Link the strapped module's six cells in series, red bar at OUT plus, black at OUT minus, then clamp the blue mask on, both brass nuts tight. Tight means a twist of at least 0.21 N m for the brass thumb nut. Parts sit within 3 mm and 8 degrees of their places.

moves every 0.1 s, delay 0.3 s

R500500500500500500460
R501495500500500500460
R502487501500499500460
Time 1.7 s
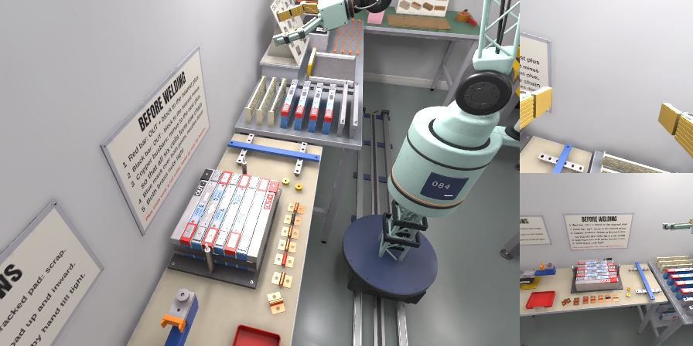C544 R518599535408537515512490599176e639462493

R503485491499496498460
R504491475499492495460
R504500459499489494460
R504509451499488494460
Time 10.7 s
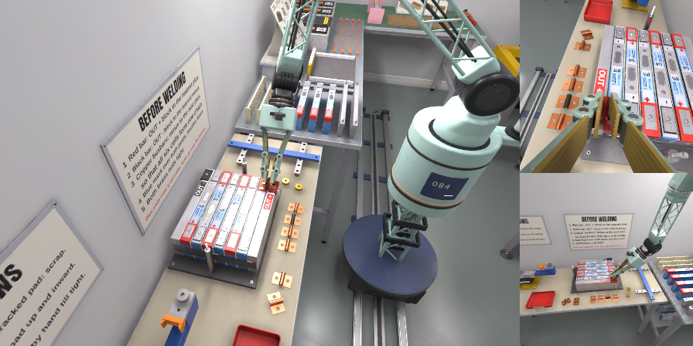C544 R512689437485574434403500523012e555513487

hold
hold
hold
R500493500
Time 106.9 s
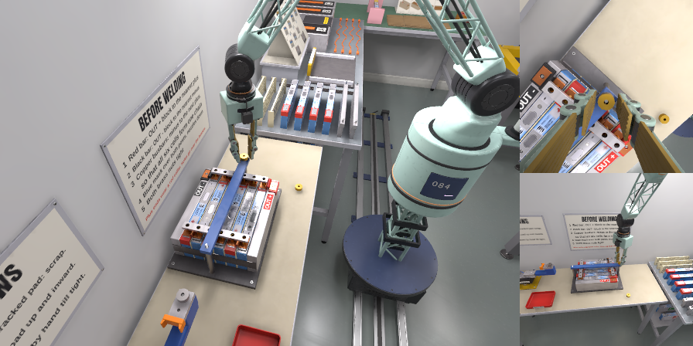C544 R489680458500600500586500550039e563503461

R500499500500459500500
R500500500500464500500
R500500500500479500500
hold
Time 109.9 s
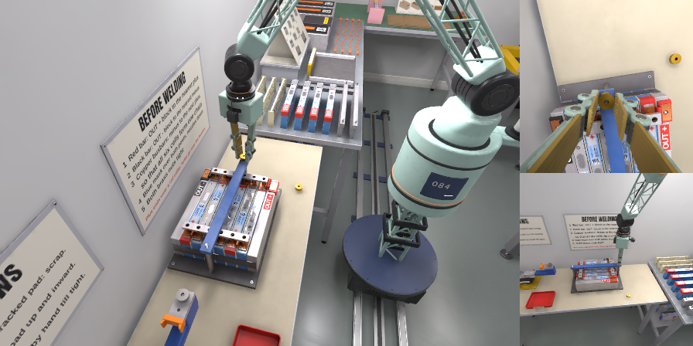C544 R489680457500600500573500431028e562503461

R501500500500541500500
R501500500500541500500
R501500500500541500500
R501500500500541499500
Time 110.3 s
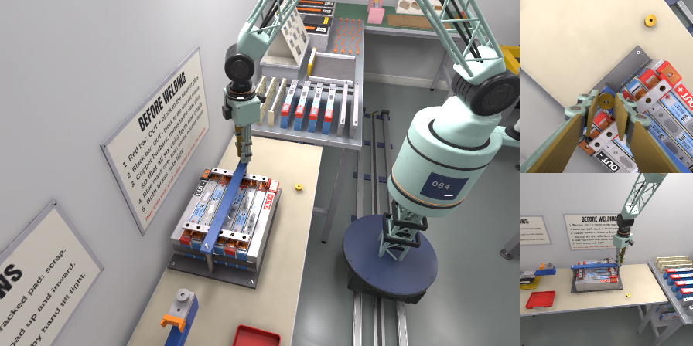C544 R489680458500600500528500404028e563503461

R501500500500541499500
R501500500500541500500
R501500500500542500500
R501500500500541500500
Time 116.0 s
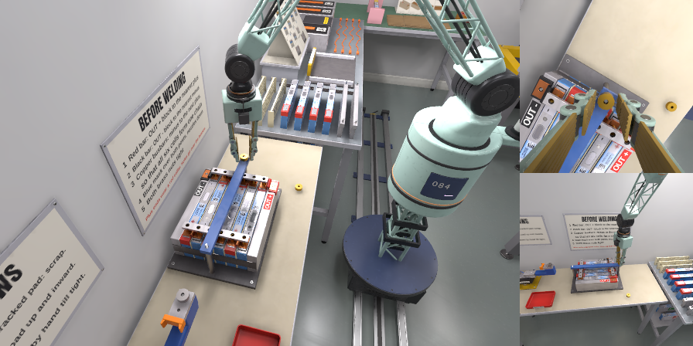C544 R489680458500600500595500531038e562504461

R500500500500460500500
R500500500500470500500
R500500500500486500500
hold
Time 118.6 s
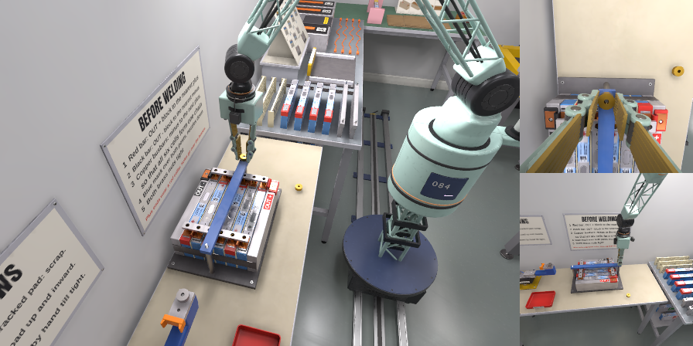C544 R489681457500600500588500452028e562504461

R501499500501520499500
R501499500500514499500
R501499500500513500500
R501499501500514500500
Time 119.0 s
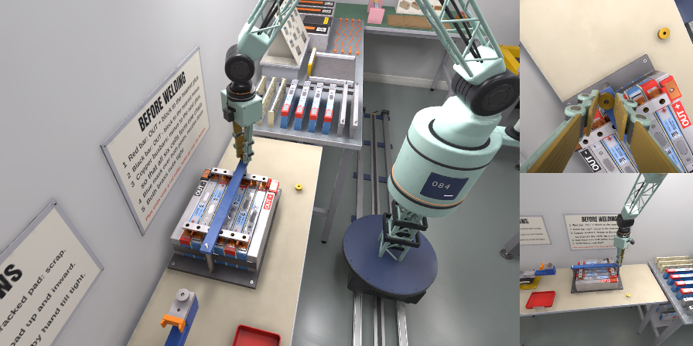C544 R489681457500600500557500418028e562504461

R501499500500514500500
R501499500500513500500
R501499500500516500500
R501499500500527500500
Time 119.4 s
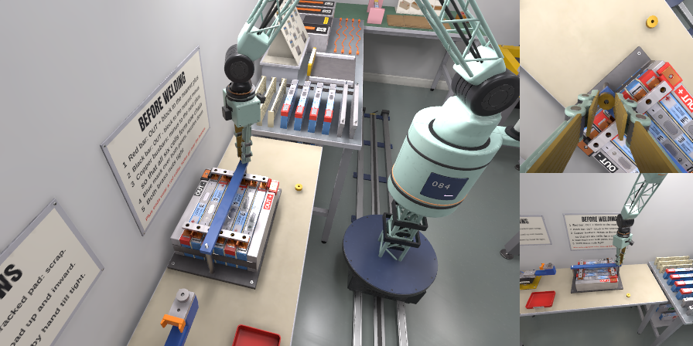C544 R489681458500600500539500408028e562504461

R501499500500537500500
R501499500500541499500
R501499500500541499500
R501499500500539500500
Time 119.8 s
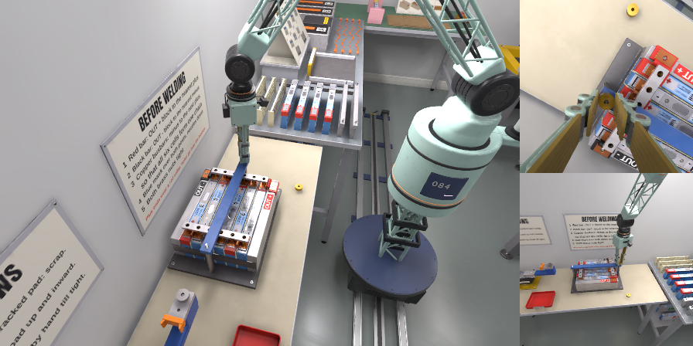C544 R489681458499600500502500400028e562503461

R501499500500528500500
R501499500500516500500
R501499500499510499500
R501499500500509500500
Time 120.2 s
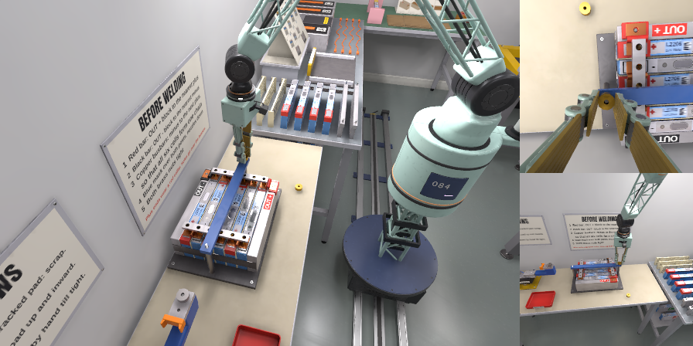C544 R489681458499600501451500413028e562504461

R501499500500509500500
R501499500500510500500
R500500500500499500500
hold
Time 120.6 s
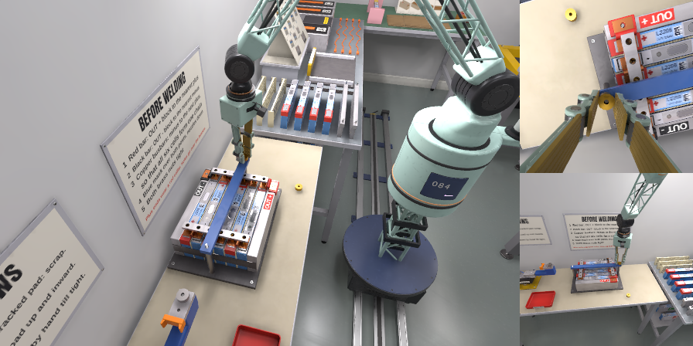C544 R489681458500600500438500421028e562504461

hold
hold
hold
R500500500500511500500
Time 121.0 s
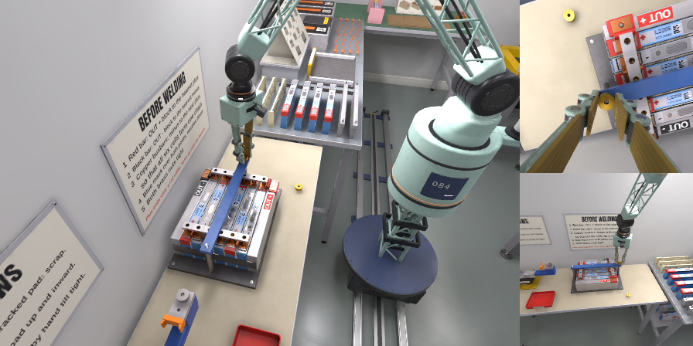C544 R489681458500600500440500420028e562504461

R500500500500520500500
R500500500500516500500
R500500500500507500500
hold
hold
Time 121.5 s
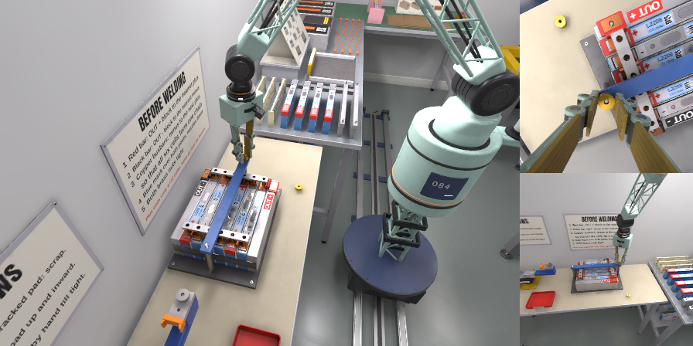C544 R489681457500600500427500432029e562504461

R500500500500512500500
R500500500500524500500
R500500500500529500500
R500500500500529500500
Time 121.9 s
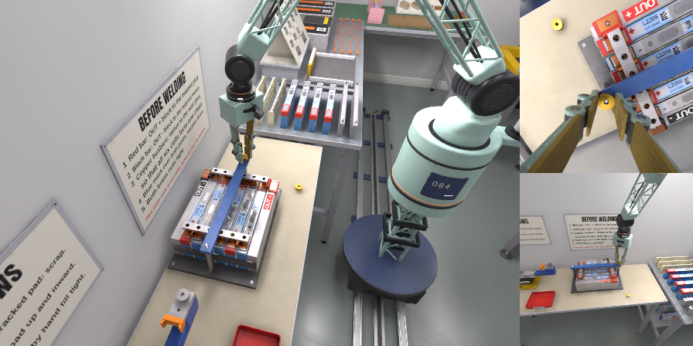C544 R489681457500600500422500437029e562504461

R500500500500528500500
R500499500500528500500
R500499500500528500500
R500499500500529500500
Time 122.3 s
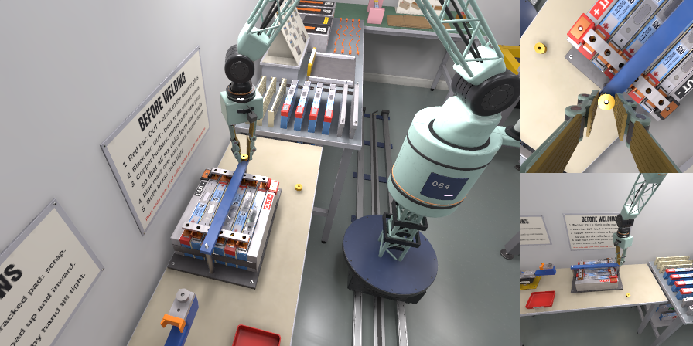C544 R489681457500600500403500475027e562504461

R500499501500529500500
R500500501500528501500
R500500500500522501500
R500500499500514500500
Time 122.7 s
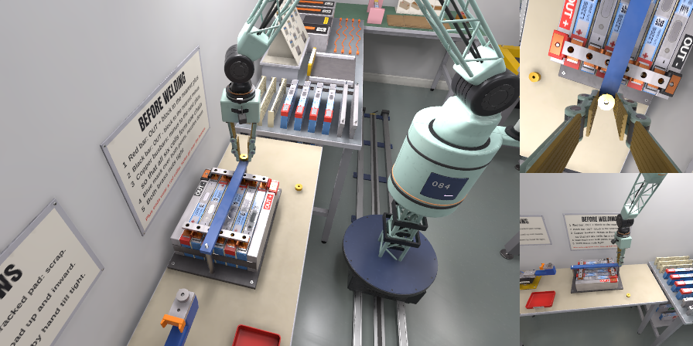C544 R489681458500600500401500515029e562504461

R500500500500510499500
R500500500500510500500
R500500500499510501500
R500499500499510500500
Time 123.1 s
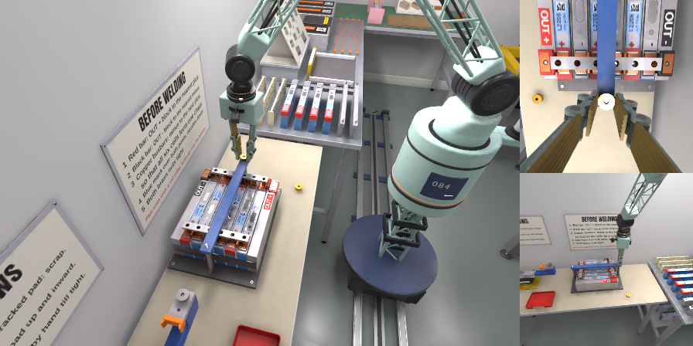C544 R489681458500600500408500540029e562504461

R500499500500517500500
R500499500500524500500
R500499500500527500500
R499499500500528500500
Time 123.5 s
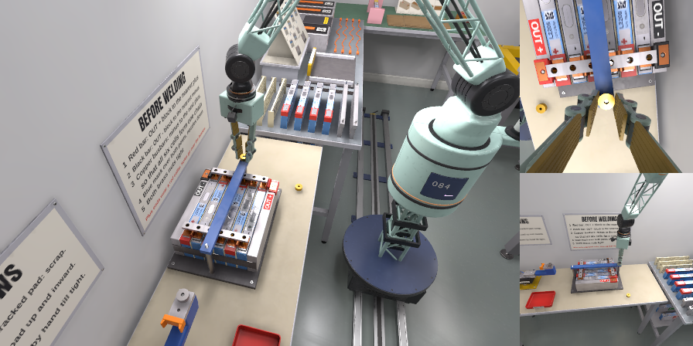C544 R489681458500600500417500555028e562504462

R500500500500530500500
R500500500500527500500
R500500500500517500500
hold
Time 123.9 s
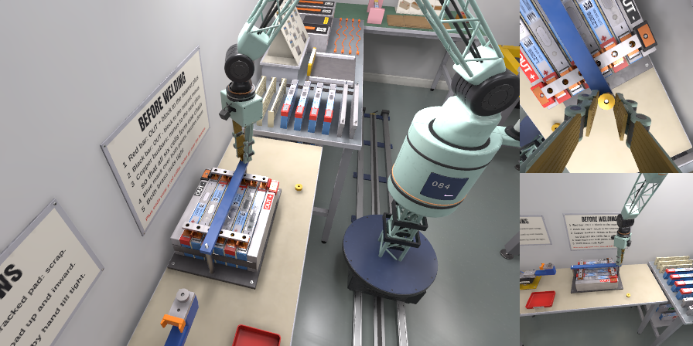C544 R489680458500600500445500584029e562503461

hold
hold
R499500500500511500500
R499500500500520500500
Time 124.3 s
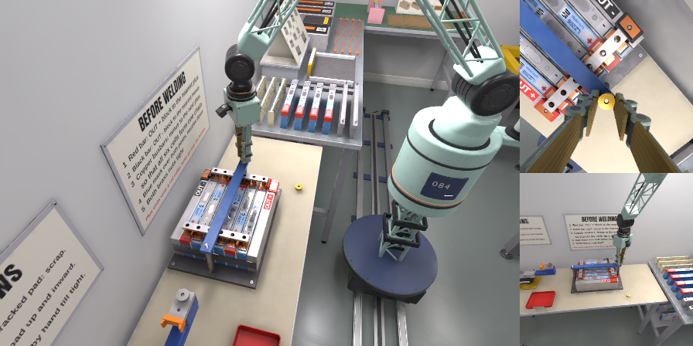C544 R489680458500600500458500591029e562504461

R500500500500516500500
hold
hold
hold
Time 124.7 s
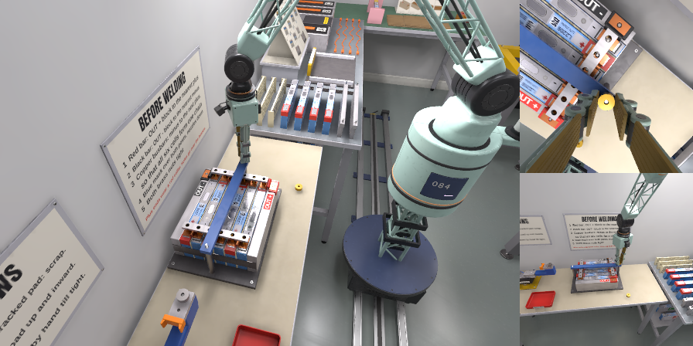C544 R489680458500600500476500597028e562504462

R500500500500499500522
hold
hold
hold
hold
